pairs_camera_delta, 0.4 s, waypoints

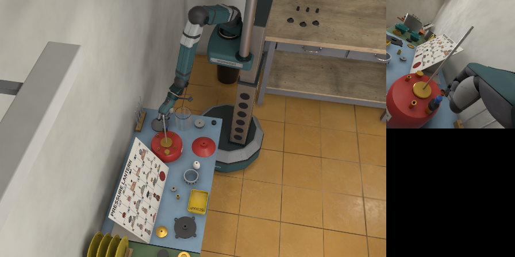R -155 -33 1988, -15 80 59, -65 37 -67, 0, tips 23 46 81, 17 50 125, 6 44 75. Base. Camera 1763, 0 -58 -81

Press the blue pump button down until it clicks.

position x=+2 y=+3 z=+5 rotation rx=+0.0 ry=+0.6 rz=+0.1 thumb thumb_x=-2 thumb_y=-2 thumb_z=-1 index index_x=+0 index_y=-2 index_z=+0 middle middle_x=+0 middle_y=+0 middle_z=-1 | base forward=+0 left=+0 turn_left=+0.0
